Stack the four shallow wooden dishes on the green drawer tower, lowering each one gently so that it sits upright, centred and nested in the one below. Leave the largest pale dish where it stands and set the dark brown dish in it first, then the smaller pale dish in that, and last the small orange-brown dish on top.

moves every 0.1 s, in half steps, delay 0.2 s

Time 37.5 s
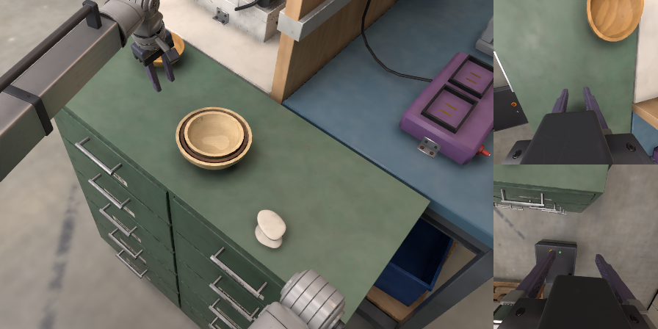C553 R531691298500600500577500436080e514628280 L466690454511598514566482573030e449628422

L454496598501478498500
L459496587503480499500
L468496569503484499500
L475496553501488498500
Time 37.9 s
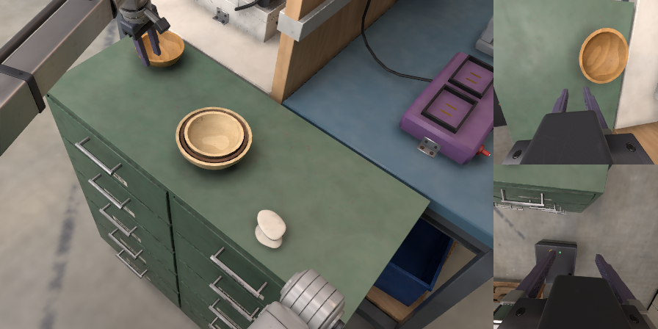C553 R531691298500600500577500436080e514628280 L456690474510598516554481582030e442628440

L484496532
L493496517
L498496506502498501500
hold
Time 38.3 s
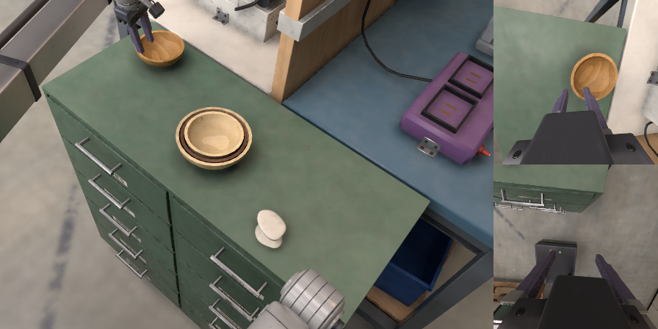C553 R531691298500600500577500436080e514628280 L453690482510598516549481585030e439628448

hold
hold
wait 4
R501502498 L501502498
R501516498e500518500 L501516498e500518500
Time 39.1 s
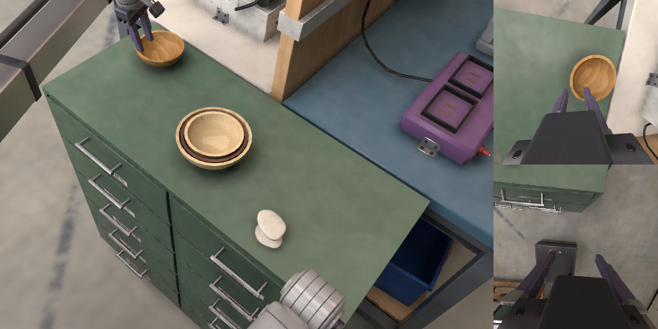C553 R531691298500600500577500436080e514628280 L453690482510598517548480585030e439628447

R501534498e500534500 L501532498e500534500
R498548499e500544500 L501546498e499544502
R498550499e500548500 L501548498e499548502
R498542499e500544500 L499540497e500544500
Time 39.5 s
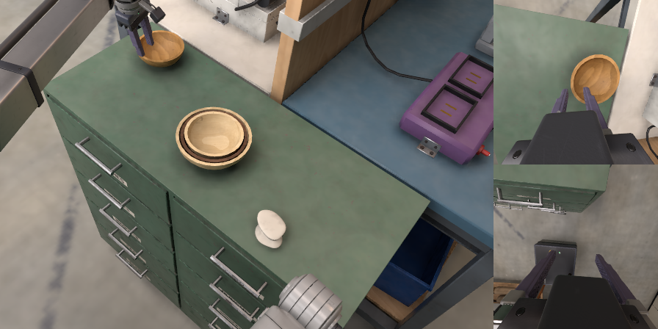C553 R531697298500600500577500436080e514634280 L453696482510598517548480585030e439634447

R501526498e500528500 L498524499e500528500
hold
hold
hold
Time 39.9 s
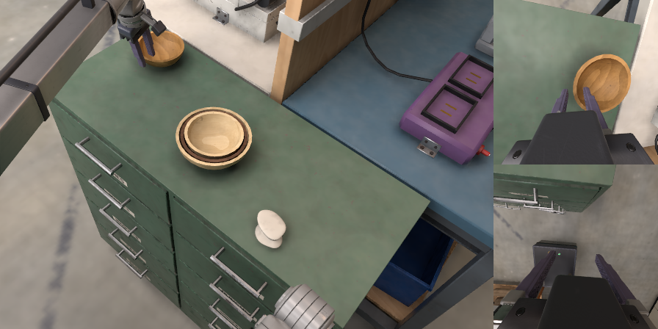C553 R531703298500600500577500436080e514641280 L453702482510598517548480585030e439641447

L501496498500500500470
hold
hold
hold
hold
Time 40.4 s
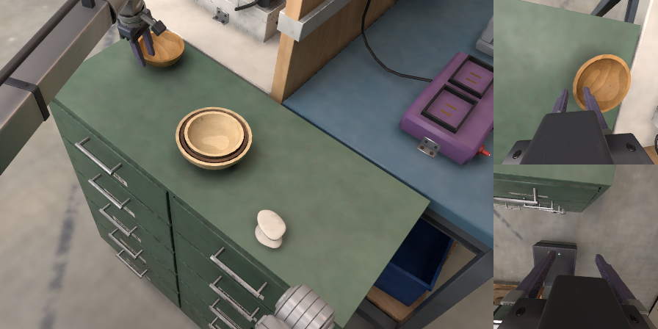C553 R531703298500600500577500436080e514640280 L453702482510598517548480585025e439640447

hold
hold
hold
hold
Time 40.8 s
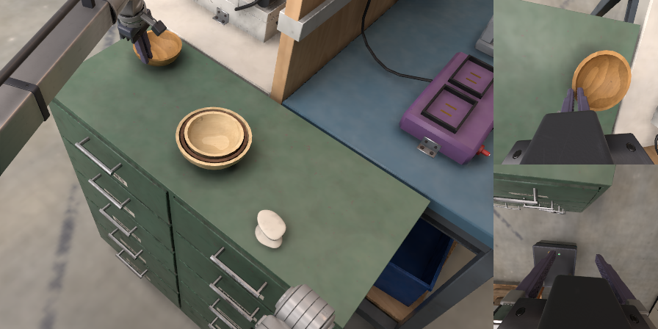C553 R531703298500600500577500436080e514640280 L453702482510598517548480585006e439640447

hold
R500494500 L499494497
R500482500e500484500 L499480497e499484502
R499464497e500466500 L500464500e499466502
R499448497e500456500 L500446500e498456499
R499440497e500452500 L501438498e496452494
R501436498e500452500 L499434497e496452494
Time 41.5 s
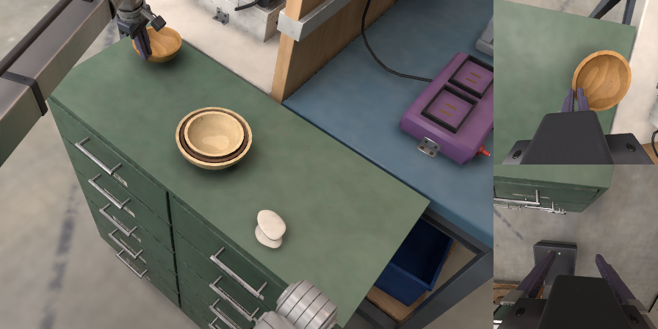C553 R531697298500600500577500436080e514635280 L453696482510598517548480585006e439635447

R501438498e500452500 L499438497e497452497
R501440498e500454500 L499440497e498454499
R498448499e500454500 L500448500e502454505
R498464499e500466500 L500462500e502466505
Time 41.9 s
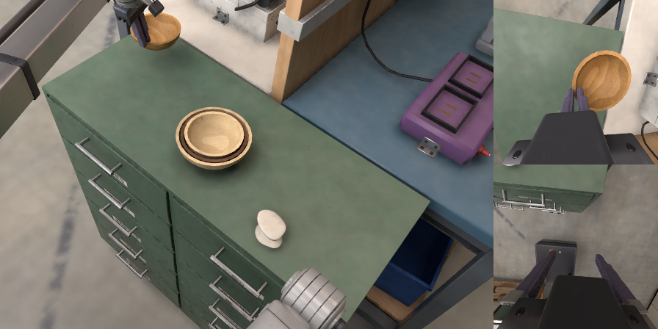C553 R531686298500600500577500436080e514625280 L453685482510598518548480585006e439625447

hold
R501498498
hold
hold
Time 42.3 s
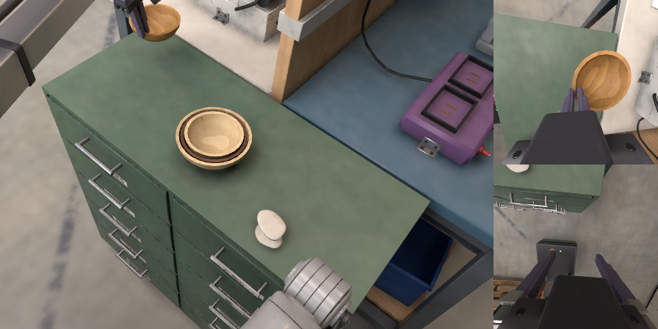C553 R531683298500600500577500436080e514620280 L453682482510598517548481585006e439620448

hold
L508496475500508500500
L519496451500514500500
L530496426500522500500
L536496411500528500500
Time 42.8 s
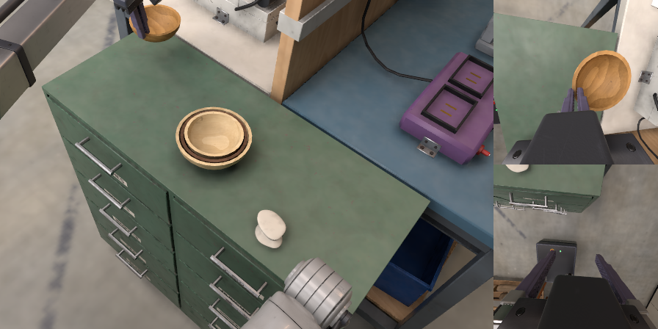C553 R531683299500600500577500436080e514620280 L454682478510598516552481583006e440620444

L541496400500532500500
L543496394500532500500
L546498393500534500500
L545498395500534500500
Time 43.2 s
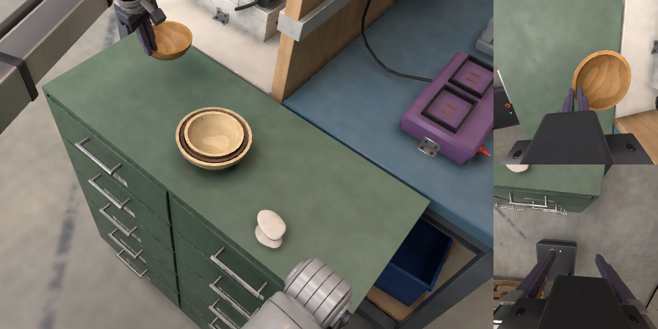C553 R531683298500600500577500436080e514620280 L461682462513598514567481572006e445620426

L545498395500534500500
L547498396500534500500
L549498397500534500500
L548498399500534500500
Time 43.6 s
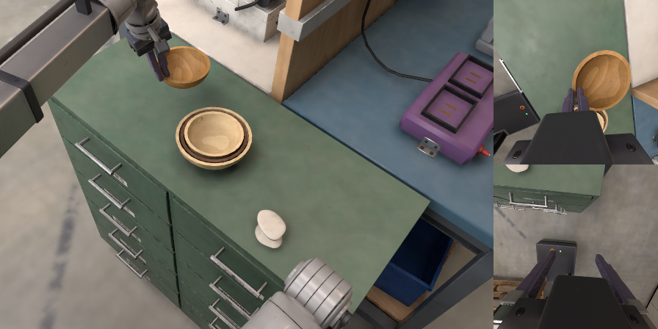C553 R531683298500600500577500436080e514620280 L471682440516598511582481554006e451620408

L544498408500532500500
L540498417500528500500
L534498432500522500500
L526498448500518500500
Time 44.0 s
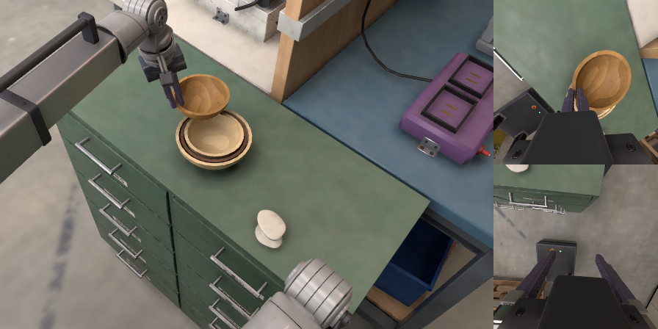C553 R531683298500600500577500436080e514620280 L481682421517598507592481534006e458620393

L516498468500512500500
L510498482
hold
hold
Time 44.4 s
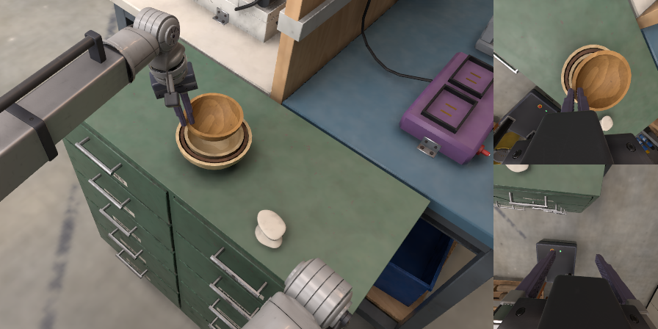C553 R531683298500600500577500436080e514620280 L485682411518598505596482523006e461620387

hold
hold
L498498499
L497498501
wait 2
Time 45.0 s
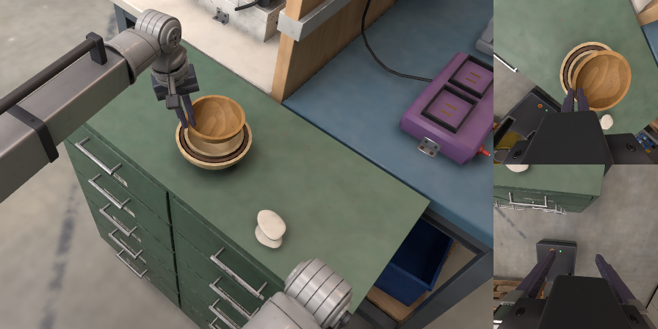C553 R531683298500600500577500436080e514620280 L486682411518598505596482523006e461620387

hold
R500504500 L499502497
R500516500e500518500 L499516497e500518500
R498532499e500532500 L500530500e500532500
R498538499e498540499 L500538500e502540501
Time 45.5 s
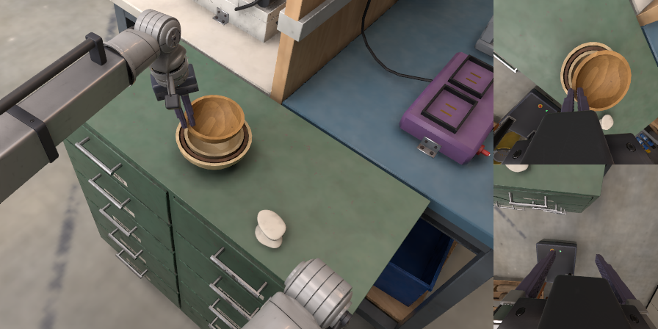C553 R531685298500600500577500436080e514622280 L485684411518598505595482523006e461622387

R498532499e500534500 L500530500e500534500
R501516498e500518500 L498514499e500518500
hold
hold
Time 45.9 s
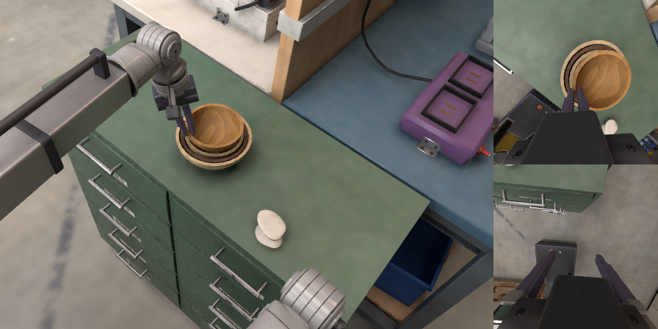C553 R531691298500600500577500436080e514628280 L485690411518598505595481523006e461628387

hold
L501498498
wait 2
R498500499
R498502499 L498502499
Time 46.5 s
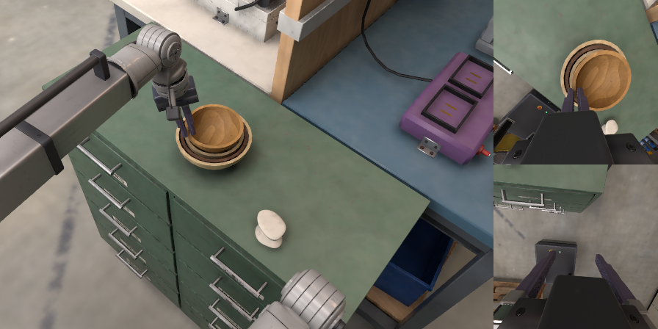C553 R531691298500600500577500436080e514628280 L486690411518598505596482523006e461628387

R500504500 L498504499
R500506500 L500506500
R500506500 L500506500
R498508499 L498506499
R500498500 L500498500
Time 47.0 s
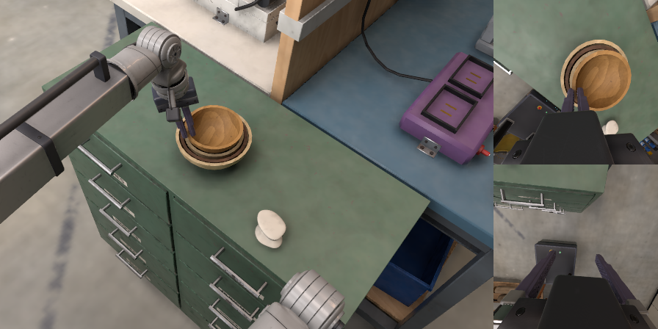C553 R531692298500600500577500436080e514629280 L486691411518598505595481523006e461629387

hold
hold
hold
R499498497
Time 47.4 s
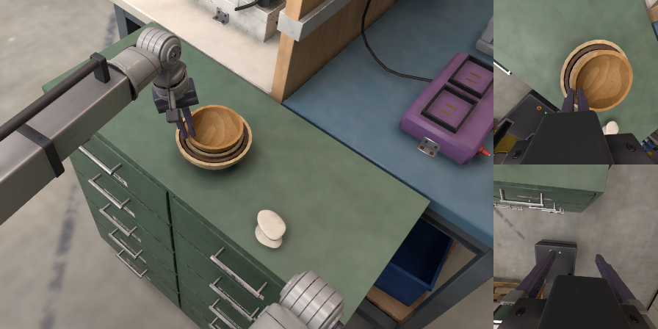C553 R531692299500600500577500436080e514629280 L486691412518598505596482523006e461629387

L499496497501500498524
hold
L498498499500500500500
hold
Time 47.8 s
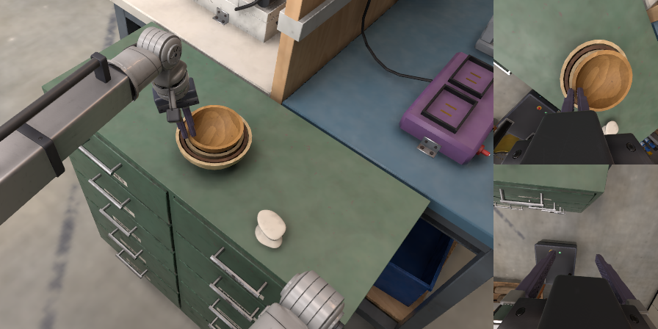C553 R531692298500600500577500436080e514629280 L486691411518598506595481523006e461629387

hold
hold
hold
hold
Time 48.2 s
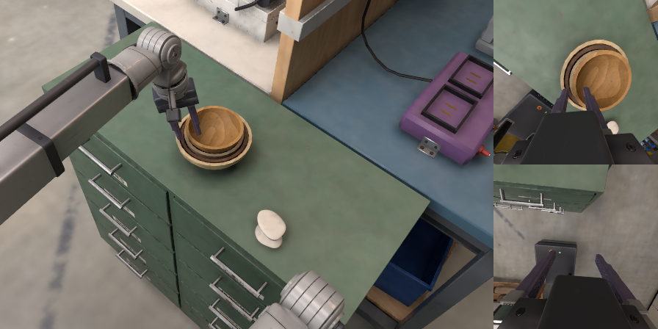C553 R531692298500600500577500436080e514629280 L485691411518598505595481523030e461629387

L500496500
R500488500e500490500 L500488500e500490500
R500472500e500474500 L500472500e500474500
R498454499e500460500 L501454498e498460499
R498442499e500454500 L499442497e496454498
R498438499e500452500 L498436499e494452498
R500438500e500452500 L500438500e496452498
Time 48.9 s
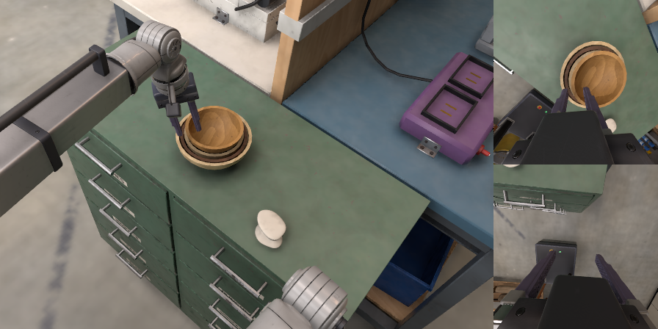C553 R531686298500600500577500436080e514622280 L486685411518598505595481523030e461622387

R500438500e500452500 L500438500e498452499
R501438498e500454500 L501438498e498454499
R499444497e500452500 L498444499e500452500
R498456499e500458500 L500456500e506458502
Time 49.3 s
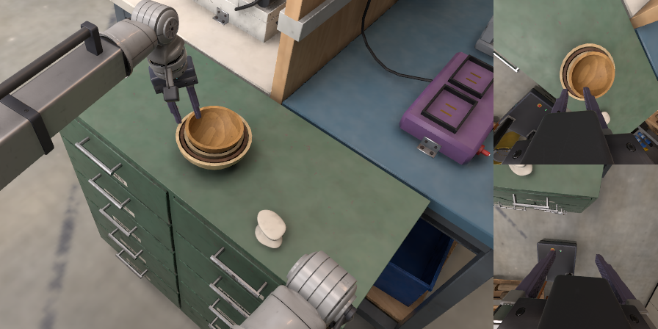C553 R531676299500600500577500436080e514612280 L486675411519598506595480523030e460612387

R500476500
hold
hold
hold
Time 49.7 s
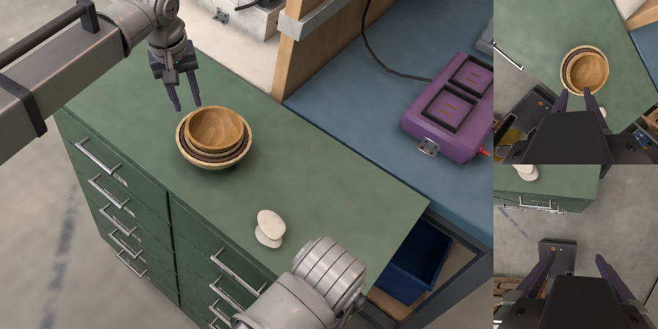C553 R531669298500600500577500436080e514607280 L486668411518598505595481523030e461607387

hold
L487496479500500500540
L472496458500500500540
L457496434501500498540
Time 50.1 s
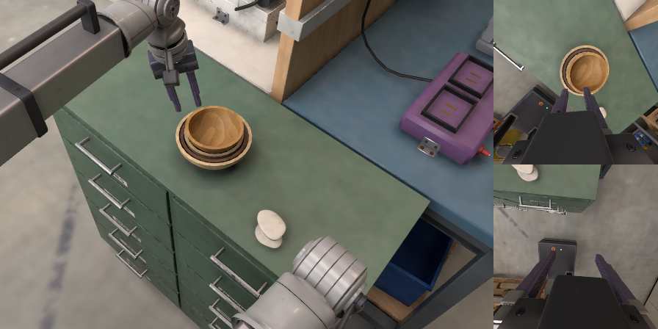C553 R531670298500600500577500436080e514607280 L485669410518598505595481523030e460607386

L447496421500500500540
L445498415500500500540
L451498422500500500539
L458498434
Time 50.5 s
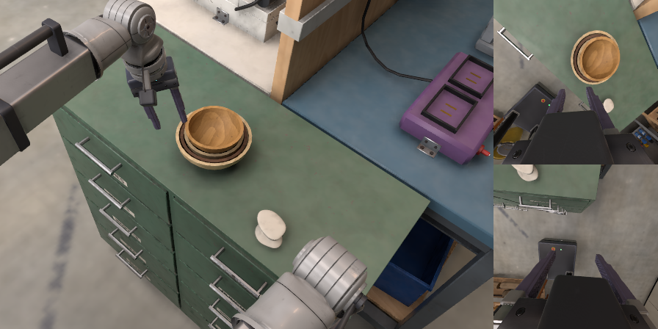C553 R531670298500600500577500436080e514607280 L474668393519598506595481523055e450607371

L469498450
L480498470
L489498485
hold
